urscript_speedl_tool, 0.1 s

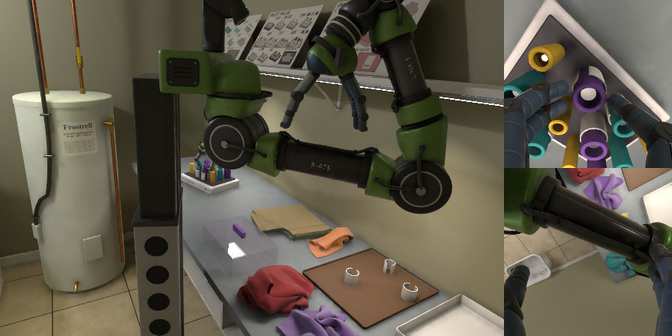R 144 109 626, 0 100 0, 99 0 14, 126, tips 0 -75 146, 12 74 147, -12 74 147. L -235 615 1811, 0 100 0, -99 0 11, 43, tips 0 31 145, 12 -29 146, -12 -29 146. Base. Camera 1590, 2 32 95, 100 -5 0

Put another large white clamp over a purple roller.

speedl(in_tool([0.000, 0.000, 0.000, 0.00, 0.00, 0.00]), a=5) # right
rq_move(0) # right
set_thumb([0.000, 0.000, 0.000]) # right
set_index([0.000, 0.000, 0.000]) # right
set_middle([0.000, 0.000, 0.000]) # right
speedl(in_tool([0.106, -0.195, -0.027, 0.00, -0.02, 0.40]), a=5) # left
rq_move(166) # left
set_thumb([0.000, 0.000, 0.000]) # left
set_index([0.000, 0.000, 0.000]) # left
set_middle([0.000, 0.000, 0.000]) # left
set_base([0.000, 0.000, 0.00])
